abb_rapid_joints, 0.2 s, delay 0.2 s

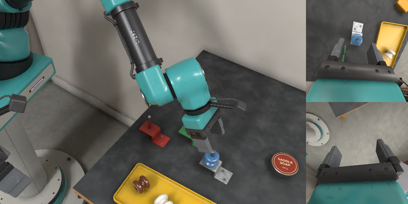R joints -5 5 126 -23 30 130, 500 -303 278, 36 16 -92, 88 -39 28, 94. L joints -18 55 83 -50 26 -135, 814 30 124, 47 -10 -87, -19 -98 1, 62. Camera 844 -470 773, -25 63 -73, 92 38 2
T_ROB_R: MoveAbsJ [-4.6,5.4,125.7,-22.6,30.2,130.2], vmax, fine, tool0;
T_ROB_R: g_MoveTo 94.0;
T_ROB_L: MoveAbsJ [-17.7,55.3,83.0,-50.4,26.1,-135.1], vmax, fine, tool0;
T_ROB_L: g_MoveTo 62.0;

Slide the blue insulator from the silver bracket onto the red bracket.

T_ROB_R: MoveAbsJ [-4.6,5.4,125.6,-22.5,30.3,130.0], vmax, fine, tool0;
T_ROB_L: MoveAbsJ [-18.1,57.2,80.5,-49.3,26.1,-138.1], vmax, fine, tool0;
